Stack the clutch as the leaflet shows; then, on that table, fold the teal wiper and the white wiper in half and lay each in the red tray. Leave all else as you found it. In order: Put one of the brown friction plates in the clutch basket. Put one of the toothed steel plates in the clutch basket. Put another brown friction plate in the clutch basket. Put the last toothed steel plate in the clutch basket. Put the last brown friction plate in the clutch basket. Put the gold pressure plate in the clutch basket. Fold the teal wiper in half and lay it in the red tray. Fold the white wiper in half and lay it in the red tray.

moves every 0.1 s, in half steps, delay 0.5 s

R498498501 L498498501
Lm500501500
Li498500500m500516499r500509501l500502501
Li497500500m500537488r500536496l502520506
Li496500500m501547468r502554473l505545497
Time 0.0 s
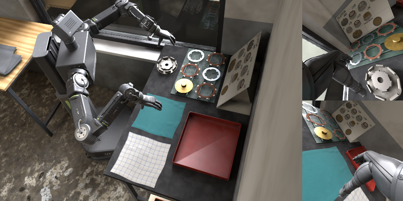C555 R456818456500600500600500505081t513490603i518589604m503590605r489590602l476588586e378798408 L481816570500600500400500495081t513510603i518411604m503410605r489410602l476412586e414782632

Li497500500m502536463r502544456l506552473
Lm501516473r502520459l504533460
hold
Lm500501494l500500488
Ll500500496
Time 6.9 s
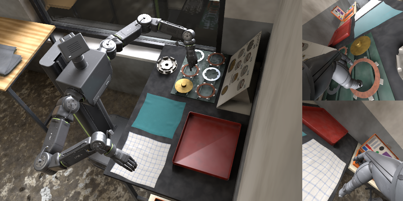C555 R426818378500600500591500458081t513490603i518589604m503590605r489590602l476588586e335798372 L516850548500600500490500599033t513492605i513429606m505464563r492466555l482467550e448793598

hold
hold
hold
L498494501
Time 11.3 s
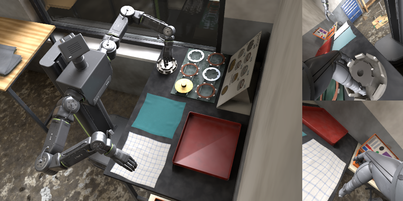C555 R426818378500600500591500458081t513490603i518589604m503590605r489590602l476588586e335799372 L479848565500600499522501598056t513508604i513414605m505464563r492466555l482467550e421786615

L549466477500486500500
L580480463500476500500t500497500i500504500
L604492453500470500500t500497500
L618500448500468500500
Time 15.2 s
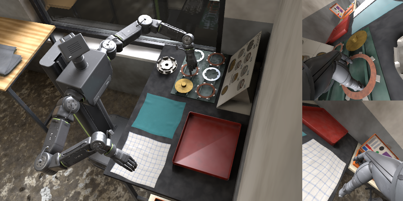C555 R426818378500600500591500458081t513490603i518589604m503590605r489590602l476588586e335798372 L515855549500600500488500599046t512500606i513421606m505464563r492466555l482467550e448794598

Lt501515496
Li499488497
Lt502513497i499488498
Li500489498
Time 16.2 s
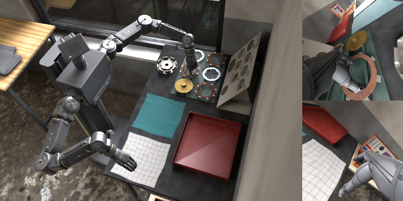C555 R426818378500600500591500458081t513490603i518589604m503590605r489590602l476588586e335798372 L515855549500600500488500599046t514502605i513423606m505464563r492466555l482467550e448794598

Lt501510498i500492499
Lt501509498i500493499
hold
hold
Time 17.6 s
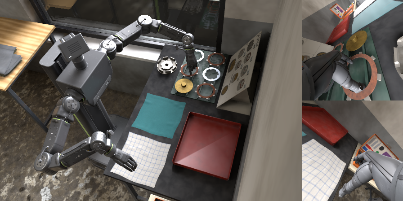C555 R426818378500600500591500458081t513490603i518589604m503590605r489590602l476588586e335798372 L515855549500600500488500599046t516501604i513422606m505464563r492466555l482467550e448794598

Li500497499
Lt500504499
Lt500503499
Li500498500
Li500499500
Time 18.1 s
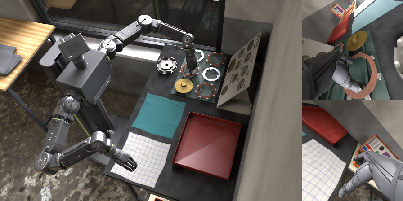C555 R426818378500600500591500458081t513490603i518589604m503590605r489590602l476588586e335798372 L515855549500600500488500599045t517500604i513421606m505464563r492466555l482467550e448794598

hold
Li500499500
Lt501503500i500499500
Li500500501
hold
Lt500502500
Li500499499
Li500498499
Lt500502499i500495498
Li500492498
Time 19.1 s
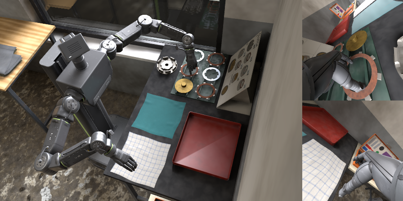C555 R426818378500600500591500458081t513490603i518589604m503590605r489590602l476588586e335798372 L515855549500600500488500599046t517501604i513422607m505464563r492466555l482467550e448794598

Li499491498
Lt501502500i499491498
Li499490497
Li499490497
Li500490497
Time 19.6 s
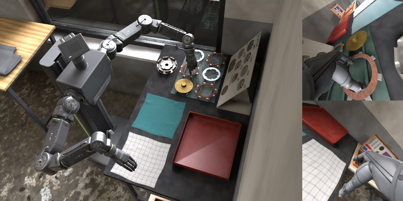C555 R426818378500600500591500458081t513490603i518589604m503590605r489590602l476588586e335798372 L515855549500600500488500599046t516502604i513422607m505464563r492466555l482467550e448794598

Lt500505499i500490496
Lt500505499i500489496
L497496499t500506499i500489496
L497480499i500489496
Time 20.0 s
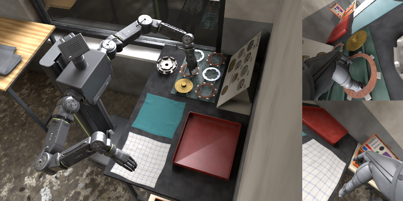C555 R426818378500600500591500458081t513490603i518589604m503590605r489590602l476588586e335798372 L515855549500600500488500599045t516499605i512419606m505464563r492466555l482467550e448794598

L496460501i500489496
L489438504500502500500i500489496
L472426512500506500500i500489496
L439438526500518500500
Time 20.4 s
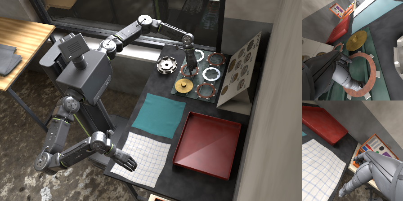C555 R426818378500600500591500458081t513490603i518589604m503590605r489590602l476588586e335798372 L515855549500600500488500599044t516497604i513417606m505464563r492466555l482467550e448794598

L404460542500530500500i500489496
L381480552498538501500
L370492558499542503500
L377496554499540503500
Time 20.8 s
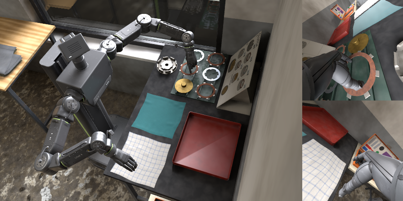C555 R427818378500600500591500458081t513490603i518589604m503590605r489590602l476588586e335798372 L513846549501600500490500599043t516495605i513415605m505464563r492466555l482467550e446792600

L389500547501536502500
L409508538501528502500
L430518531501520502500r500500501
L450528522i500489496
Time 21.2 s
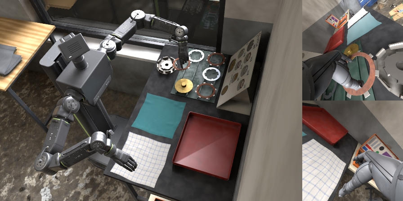C555 R426818378500600500591500458081t513490603i518589604m503590605r489590602l476588586e335798372 L496843557501600500509500600043t516495605i513415605m505464563r492466555l482467550e435789608

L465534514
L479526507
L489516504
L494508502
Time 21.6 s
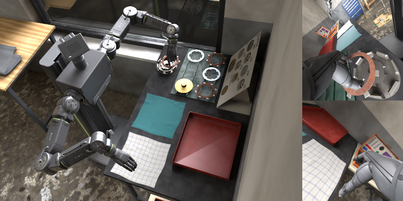C555 R426818378500600500591500458081t513490603i518589604m503590605r489590602l476588586e335798372 L482844563501600500524500597043t516495605i513415605m505464563r492466555l482467550e424786614

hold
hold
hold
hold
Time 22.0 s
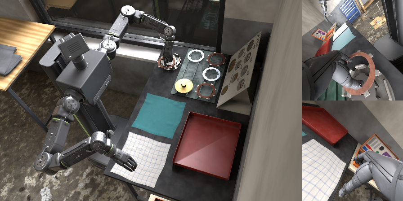C555 R426818378500600500591500458081t513490603i518589604m503590605r489590602l476588586e335798372 L479848565500600500525500597043t516494605i513414605m505464563r492466556l482467550e422785614

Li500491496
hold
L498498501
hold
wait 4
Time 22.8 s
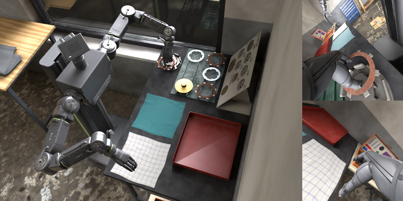C555 R426818378500600500591500458081t513490603i518589604m503590605r489590602l476588586e335798372 L479849565500600500525500597043t516494605i513414605m505464563r492466556l482467550e422785614

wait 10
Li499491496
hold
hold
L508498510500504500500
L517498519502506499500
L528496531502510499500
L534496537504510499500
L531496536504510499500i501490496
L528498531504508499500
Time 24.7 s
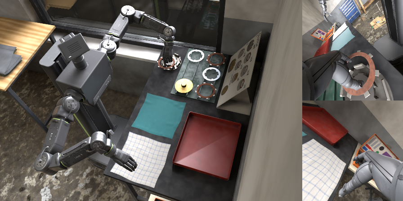C555 R426818378500600500591500458081t513490603i518589604m503590605r489590602l476588586e335798372 L479849565500600500526500597043t516494605i512415605m505464563r492466556l482467550e422785614

L517500519502506499500
hold
hold
hold
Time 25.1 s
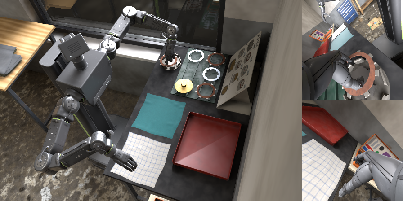C555 R427818378500600500591500458081t513490603i518589604m503590605r489590602l476588586e335798372 L484848570500600501530499595043t516494605i512415605m505464563r492466556l482467550e426786613

hold
hold
hold
hold
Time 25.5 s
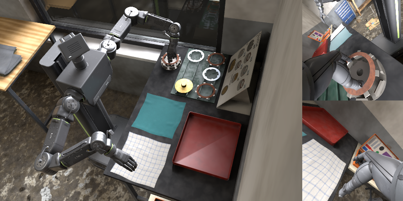C555 R426818378500600500591500458081t513490603i518589604m503590605r489590602l476588586e335798372 L486848573501600502533498594043t516494605i513414605m505464563r492466556l482467550e428787612

hold
hold
L499508503502500499500
L499516503i499490496
L499520503
L498520501
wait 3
Li500490496
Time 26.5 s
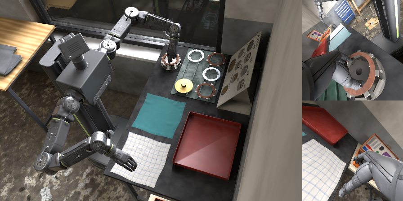C555 R426818378500600500591500458081t513490603i518589604m503590605r489590602l476588586e335798372 L486850573501600503533497594043t516494605i512414605m505464563r492466556l482467550e428787612

hold
hold
hold
hold
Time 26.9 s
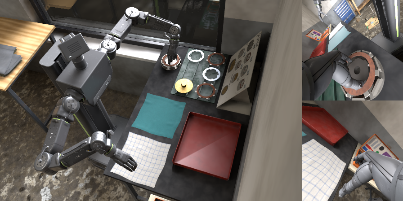C555 R426818378500600500591500458081t513490603i518589604m503590605r489590602l476588586e335798372 L486852573501600503533497594043t516494605i512414605m505464563r492466556l482467550e428787612

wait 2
Lt497497501i500503500
Lt497498500i500511500
hold
Lt499500499i501509499
Lt500496499i501502500r500500499
Lt501476496i502521499m500500498r500500498l500500499
Lt500499500i500505500m500499500r500500499l500501500
Lt499506501i499499500r500500501l500500501
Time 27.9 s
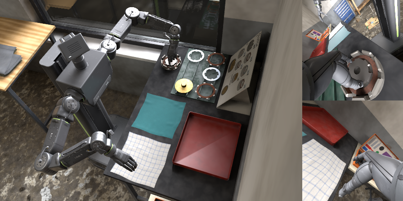C555 R426818378500600500591500458081t513490603i518589604m503590605r489590602l476588586e335798372 L486852573501600503533497594036t513492605i512424606m505464563r492466556l482467550e428787612

Lm500500501r500500501l500500501
hold
hold
hold
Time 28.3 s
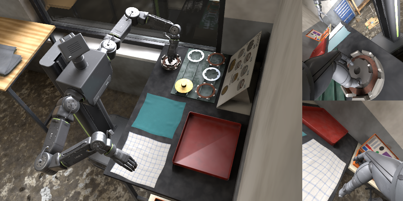C555 R426818378500600500591500458081t513490603i518589604m503590605r489590602l476588586e335798372 L486852573501600503533497594020t513482604i514437605m505463562r492466555l482467549e428787612

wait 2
L498480501
L498460501500498500500
L503442501500490500500
L510440503500480500500
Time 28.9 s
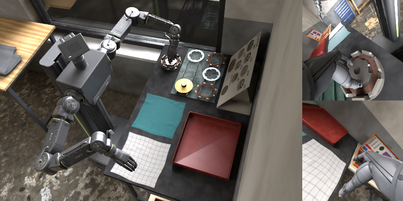C555 R426818378500600500591500458081t513490603i518589604m503590605r489590602l476588586e335798372 L486852573501600503533497594033t512492605i512430606m505463563r492466556l482467550e428787612

L520454504499462498500
Re500502500 L527472505499448498500e482502508
L534488505499436498500
L536496506499432498500
L536500506499428498500
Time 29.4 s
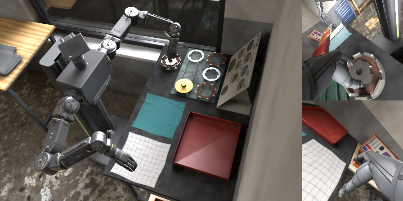C555 R426818378500600500591500458081t513490603i518589604m503590605r489590602l476588586e335798372 L487845573501600503529497596033t512492605i512430606m505463563r492466556l482467550e427786613

L536500506499428498500
L536500506499428498500
L538500506497428499500
L538500506497428497500
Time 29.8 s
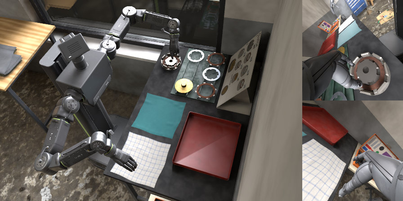C555 R426818378500600500591500458081t513490603i518589604m503590605r489590602l476588586e335798372 L492842574501600503498497600033t512492605i512430606m505463563r492466556l482467550e424786614

L538500506499428496500
L538500506499428496500
L536500506499430498500
L538500506499428498500
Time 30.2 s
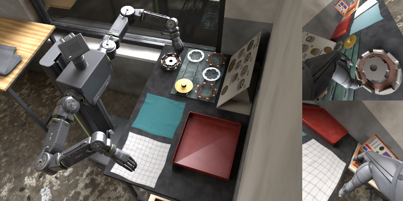C555 R426818378500600500591500458081t513490603i518589604m503590605r489590602l476588586e335798372 L497842575499600503464497593033t512492605i512430606m505463563r492466556l482467550e421785615

L538500506499428498500
L538500506499428496500
L537500504501428496500
L537500504501428496500
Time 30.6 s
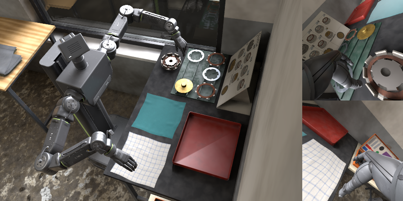C555 R426818378500600500591500458081t513490603i518589604m503590605r489590602l476588586e335798372 L504842576499600502428498569033t512492605i512430606m505463563r492466556l482467550e420784615

L538500506501428497500
L538500506501428497500
L538500506501428497500
L538500506501428497500
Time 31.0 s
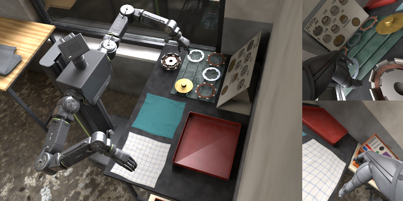C555 R426818378500600500591500458081t513490603i518589604m503590605r489590602l476588586e335798372 L510843577499600501409498540033t512492605i512430606m505463563r492466556l482467550e422784614

L539500508501428497500
L539500508501430497500
L536502506501432497500
L534500505501438497500
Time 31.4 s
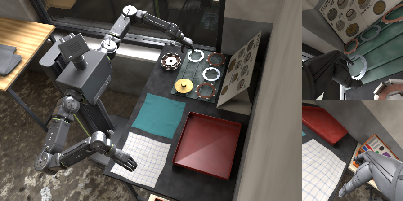C555 R426818378500600500591500458081t513490603i518589604m503590605r489590602l476588586e335798372 L516843578499600501400499502033t512492605i512430606m505463563r492466556l482467550e428786612

L527500503501446497500e550514468
L520500504501456497500
L513500502502468499500
L507500502500480500500
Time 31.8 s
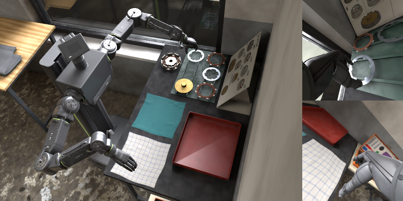C555 R426818378500600500591500458081t513490603i518589604m503590605r489590602l476588586e335798372 L523843579499600500408499460033t512492605i512430606m505463563r492466556l482467550e436789608

L504502501
hold
hold
hold
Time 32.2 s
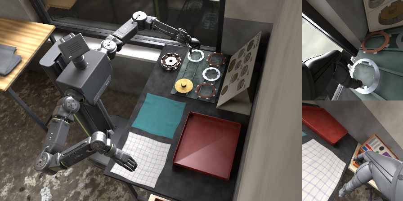C555 R427818378500600500591500458081t513490603i518589604m503590605r489590602l476588586e335798372 L527843579500600500421500439033t512492605i512430606m505463563r492466556l482467550e443791603

hold
L498514501
L499530503
L499540503502500499500
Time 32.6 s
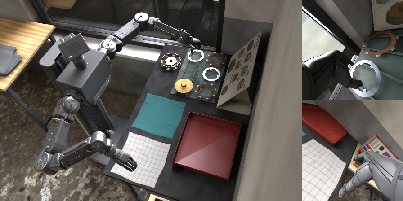C555 R426818378500600500591500458081t513490603i518589604m503590605r489590602l476588586e335798372 L528844579500600500425500434033t512492605i512430606m505463563r492466556l482467550e444792602

L501542504
L501536502
L499532503
L498526501
L498524501
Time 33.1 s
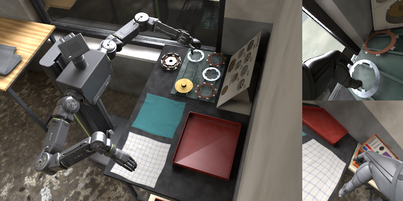C555 R426818378500600500591500458081t513490603i518589604m503590605r489590602l476588586e335798372 L528847579500600500425500434033t512492605i512430606m505463563r492466556l482467550e444793602

L498516501
hold
L498502501500502500500
hold
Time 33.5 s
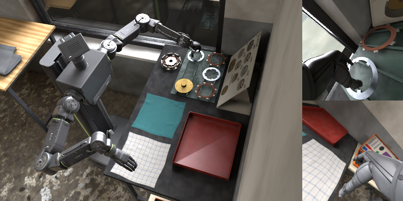C555 R427818378500600500591500458081t513490603i518589604m503590605r489590602l476588586e335798372 L528853580500600500425500434033t512492605i512430606m505463563r492466556l482467550e445794601

hold
hold
Lt500504500i500495500
Lt500510500i500490500
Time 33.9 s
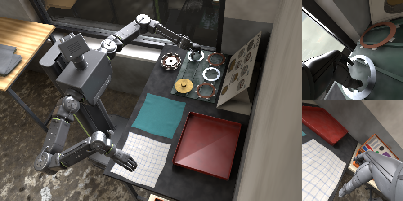C555 R427818378500600500591500458081t513490603i518589604m503590605r489590602l476588586e335798372 L528855580500600500425501434033t512492605i512430606m505463563r492466556l482467550e445795601

Lt500514499i500486499
hold
Lt500509499i500492499
Lt501510498i501491498
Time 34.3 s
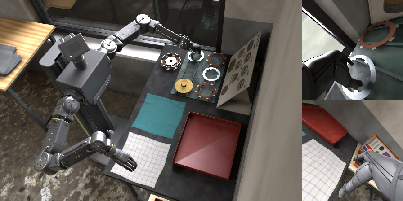C555 R426818378500600500591500458081t513490603i518589604m503590605r489590602l476588586e335798372 L528856580500600500424500435034t512493605i512429606m505463563r492466556l482467550e445795601

Lt501511497i501489497
Lt501513496i501488496
Lt500514496i500487496
Lt500516496i500486496
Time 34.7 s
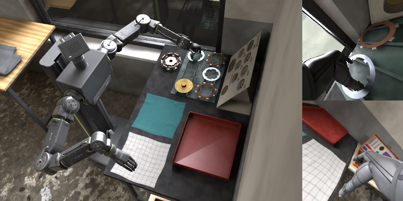C555 R426818378500600500591500458081t513490603i518589604m503590605r489590602l476588586e335798372 L528856580500600500424500435045t512499606i512421607m505463563r492466556l482467550e445795601

Lt500517495i500485495
Li500483494
Li500482493
Lt501516495i500480492
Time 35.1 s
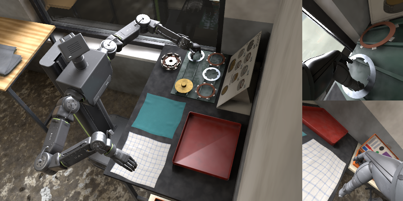C555 R426818378500600500591500458081t513490603i518589604m503590605r489590602l476588586e335798372 L528856580500600500424500435045t513500605i513421607m505463563r492466556l482467550e445794601

Li500479492
Li500479491
L498496501t502517496i500478491
L498478501i501477490
L496458499i501477490
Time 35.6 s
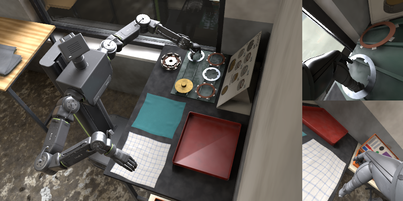C555 R426818378500600500591500458081t513490603i518589604m503590605r489590602l476588586e335798372 L528856580500600500424500435045t513500605i513421607m505463563r492466556l482467550e445795601

L484434497i501477489
L464422494t500520495
L423436487500504500500t500521494i500477489
L387460480500506500500t500522494
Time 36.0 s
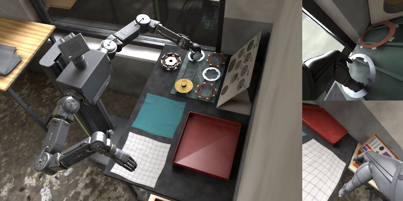C555 R426818378500600500591500458081t513490603i518589604m503590605r489590602l476588586e335798372 L528855580500600500424500435044t515498605i512419606m505463563r492466556l482467550e445794601

L359482477501508502500t500523494i500477489
L347494475501508502500t500524494
L354498475499508503500t499525493i500477488
L367500477499508503500t500526493
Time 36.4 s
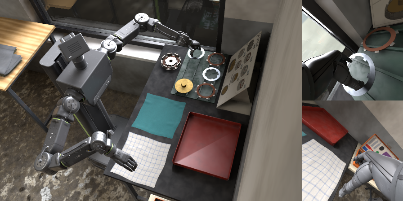C555 R427818378500600500591500458081t513490603i518589604m503590605r489590602l476588586e335798372 L524845579501600500424501435043t516495605i513416606m505463563r492466556l482467550e441791604

L392508483
L415518487499504503500t498526493i500477490e462472511
L440530491t499527492i501479491e480478505
L459534493i501480493e496484499
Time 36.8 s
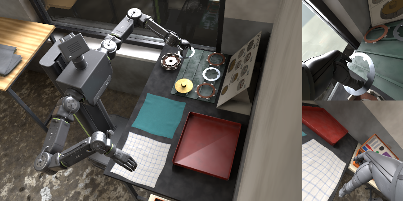C555 R426818378500600500591500458081t513490603i518589604m503590605r489590602l476588586e335798372 L502842575501600501421502439043t516495605i513417605m505463563r492466556l482467550e428786612

L475528496t500528491i501482493
L487518498t498528491i500482495
Lt498528491i500483495
Lt498527490i500483495
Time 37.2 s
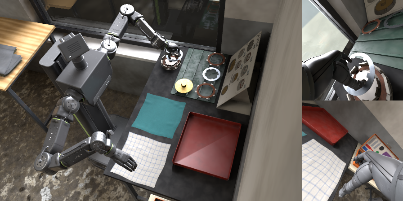C555 R426818378500600500591500458081t513490603i518589604m503590605r489590602l476588586e335798372 L487845573501600501420501441043t515496605i513418604m505463563r492466556l482467550e420781615

Lt499526489
Lt501525489i500481495
Lt500524489i500480495
Lt498524489i500480495
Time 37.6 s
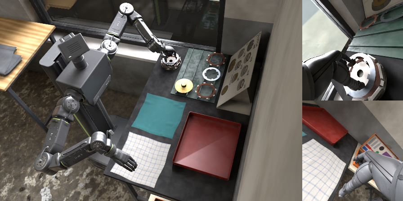C555 R426818378500600500591500458081t513490603i518589604m503590605r489590602l476588586e335798372 L484848572500600500419501441045t515501605i513422606m505463563r492466556l482467550e420780615

L500500500
L503506503
L506516504500502500500
L506520504t499523489i500477494
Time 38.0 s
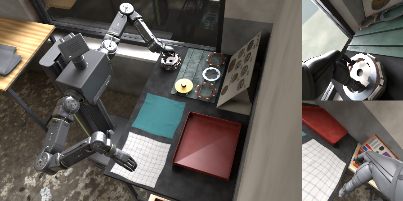C555 R426818378500600500591500458081t513490603i518589604m503590605r489590602l476588586e335798372 L484849572500600500419500441047t515504604i513426607m505463563r492466556l482467550e420780615

L503520503
Lt500523489
L498506501t501523489
Lt499523489
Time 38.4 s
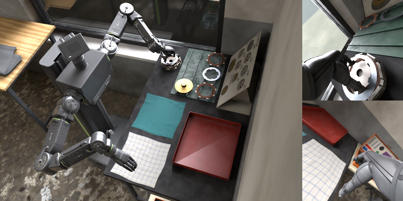C555 R426818378500600500591500458081t513490603i518589604m503590605r489590602l476588586e335798372 L485850572500600500419500441048t514506604i513428606m505463563r492466556l482467550e421780615

Lt499522489
hold
Lt499521490i500477495
hold
